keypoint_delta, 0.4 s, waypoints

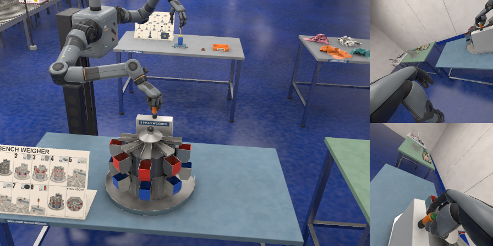R -112 786 1468, 4 100 -2, 84 -5 -55, 5, tips 15 32 123, 25 62 125, 6 45 63, -14 43 56. L -23 552 2199, 1 100 1, -75 0 67, 69, tips 17 -4 124, 27 -89 125, 6 -89 125, -13 -40 67. Base. Camera 1865, 2 51 86, 100 -5 0

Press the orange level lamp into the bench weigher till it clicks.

R501495499503499499494500504t506517495i498482494m500500500r500501499 L500500500497500502504500496t500500500i500500500m500500500r500500499 B500500500
